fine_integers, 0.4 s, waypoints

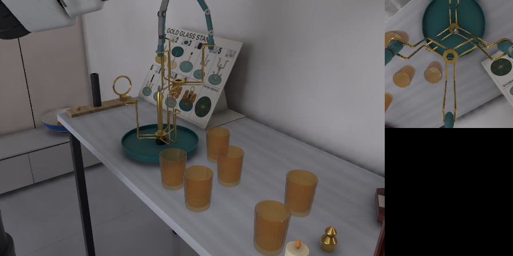R 435 -328 303, 0 0 -100, 100 -9 0, 154, tips 0 -82 204, 73 44 203, -71 42 204. Base. Camera -395 -708 482, 84 34 -41, 38 -92 1
43492,-32846,30313,23195,21140,-32,15397,0,-8216,20402,7326,4364,20301,-7134,4189,20372,0,0,0

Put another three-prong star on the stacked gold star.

42796,-27401,30495,22303,22139,-40,17490,0,-11679,19041,11760,6940,17757,-11801,6901,17772,7,10,0
